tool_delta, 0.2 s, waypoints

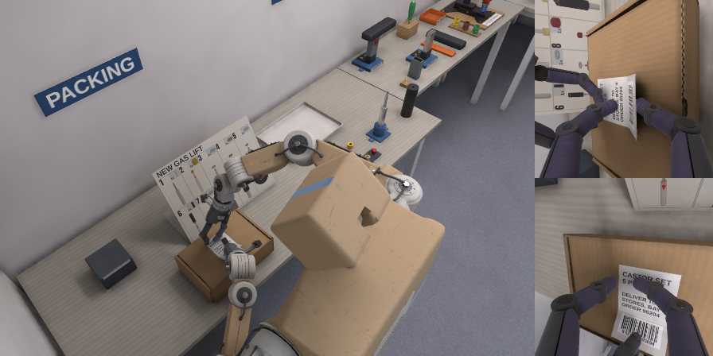R -230 1170 780, -32 91 -25, 65 40 65, 19, tips 0 -16 146, 0 19 148. L -162 1166 739, -24 69 68, 52 69 -51, 18, tips 0 20 146, 0 -15 146. Base. Camera 1276, -3 74 67, 100 4 0

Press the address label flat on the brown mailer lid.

R499494514500500500498t500499500i500499499 L499500500500500500498t500497501i500500500 B500500499
